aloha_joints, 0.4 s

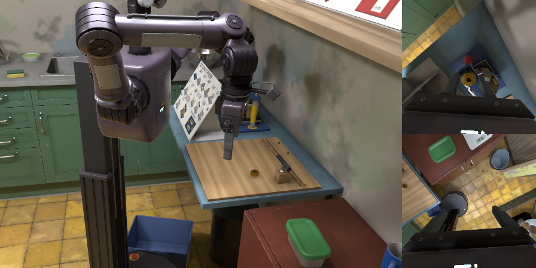R joints -6 143 24 108 -81 54 128, 406 -311 400, 0 0 -100, 0 -100 0, 110. L joints 142 57 140 48 -13 67 -2, 320 793 203, 1 0 -100, 97 -25 1, 45. Torso joints 782. Base. Camera 487 -1134 842, -17 87 -46, 98 21 5
[2.478, 0.988, 2.436, 0.846, -0.235, 1.161, -0.033, 0.41, -0.097, 2.499, 0.424, 1.882, -1.408, 0.939, 2.226, 1.00, 0.782, 0.000, 0.000, 0.000]

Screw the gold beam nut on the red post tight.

[2.478, 0.988, 2.448, 0.844, -0.272, 1.157, 0.877, 0.41, -0.096, 2.500, 0.424, 1.881, -1.409, 0.940, 2.224, 1.00, 0.781, 0.000, 0.000, 0.000]
